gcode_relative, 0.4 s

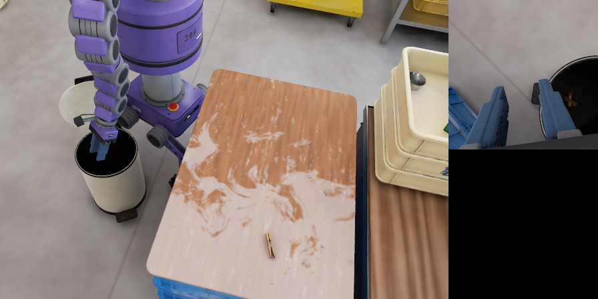R 89 -458 523, -6 -48 -88, -96 28 -9, 36. Base. Camera 806 -866 1607, -28 51 -81, 83 55 6

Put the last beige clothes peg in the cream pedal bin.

G91 G1 X73.7 Y-33.5 Z56.2 A0.7 B-2.3 C7.0 S48.0
